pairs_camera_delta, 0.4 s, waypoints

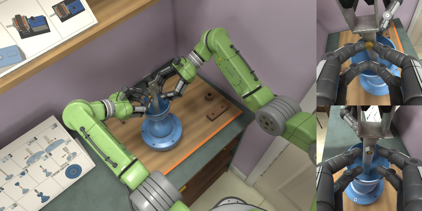R 13 -48 800, -70 66 26, -53 -73 44, 23, tips 18 -20 146, 18 19 146, -18 19 146, -18 -19 147. L -43 -16 788, 72 -17 68, 53 76 -37, 6, tips 19 11 146, 18 -11 146, -18 -6 144, -18 3 145. Base. Camera 1786, -12 -56 -82

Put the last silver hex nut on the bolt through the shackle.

R: position x=-2 y=+1 z=+0 rotation rx=+3.6 ry=-2.0 rz=+0.8 grip=+1 thumb thumb_x=+0 thumb_y=-1 thumb_z=+0 index index_x=+0 index_y=+0 index_z=+0 middle middle_x=+0 middle_y=+0 middle_z=+0 ring ring_x=+0 ring_y=+0 ring_z=+0 | L: position x=+0 y=+1 z=-1 rotation rx=-3.7 ry=+2.1 rz=-0.9 grip=-6 thumb thumb_x=+0 thumb_y=-27 thumb_z=-16 index index_x=-1 index_y=+41 index_z=-29 middle middle_x=+0 middle_y=+36 middle_z=-27 ring ring_x=+0 ring_y=-37 ring_z=-29 | base forward=+0 left=+0 turn_left=+0.0
